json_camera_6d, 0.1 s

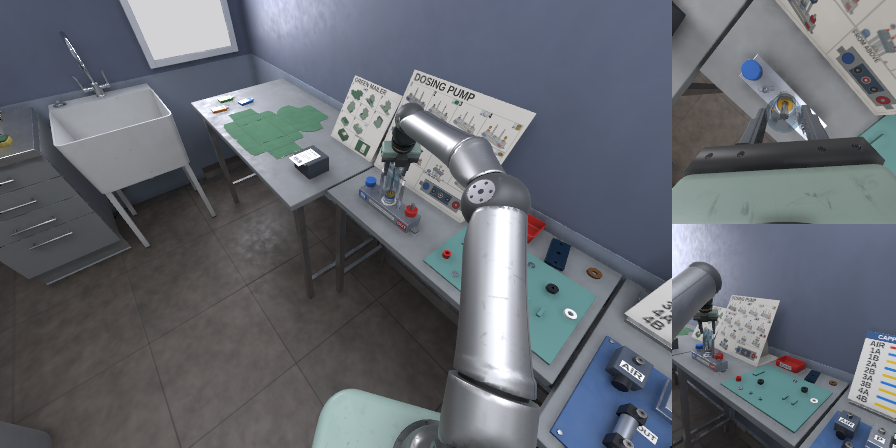R 197 -176 909, 1 45 89, 100 2 -3, 49. Base. Camera 729, 0 -67 -74
{"arm": {"position": [0.197, -0.176, 0.909], "rotation": [0.035, -0.894, 0.446, 0.999, 0.025, -0.028], "gripper": 0.049}, "base": [0.000, 0.000, 0.000]}

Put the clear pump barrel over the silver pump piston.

{"arm": {"position": [0.197, -0.175, 0.910], "rotation": [0.034, -0.895, 0.446, 0.999, 0.024, -0.028], "gripper": 0.044}, "base": [0.000, 0.000, 0.000]}
